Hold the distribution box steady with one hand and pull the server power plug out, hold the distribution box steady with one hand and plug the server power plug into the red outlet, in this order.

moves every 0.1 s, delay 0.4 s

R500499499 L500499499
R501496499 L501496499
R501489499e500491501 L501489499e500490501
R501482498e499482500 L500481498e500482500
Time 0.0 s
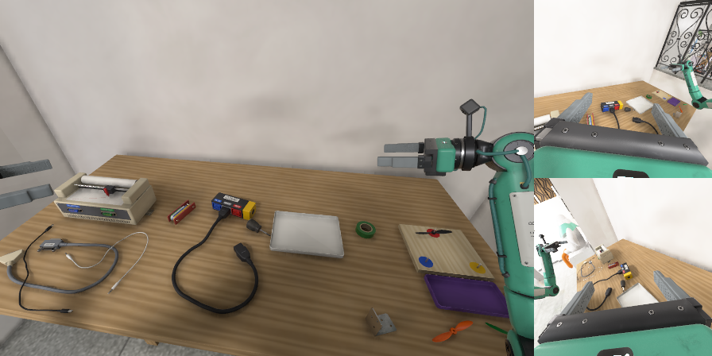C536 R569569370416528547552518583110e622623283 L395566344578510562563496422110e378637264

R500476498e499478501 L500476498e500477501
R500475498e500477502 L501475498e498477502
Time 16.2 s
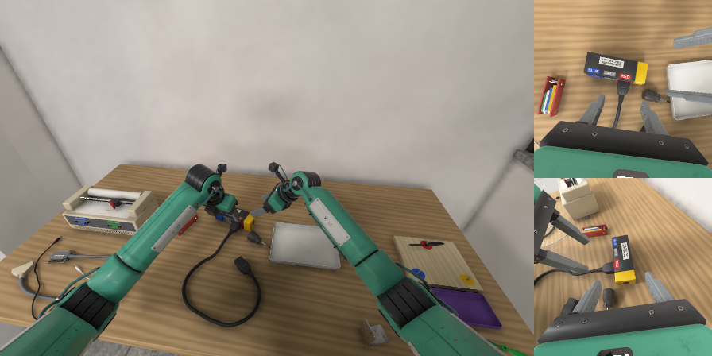C536 R493640402435569530541499591080e574623306 L468642392516593534591500458066e407627305

hold
hold
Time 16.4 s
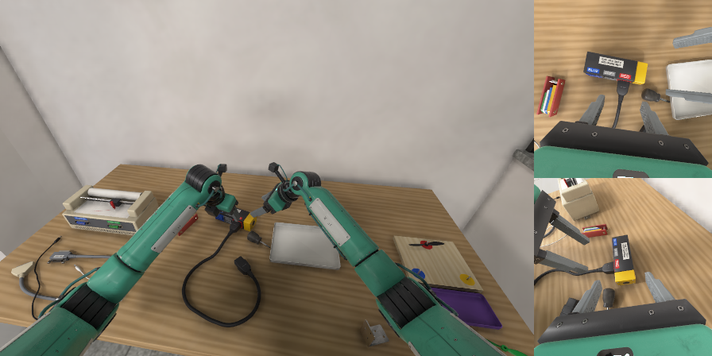C536 R493640402434569530541499591080e574623306 L469642392516593534591500458066e407627305

done
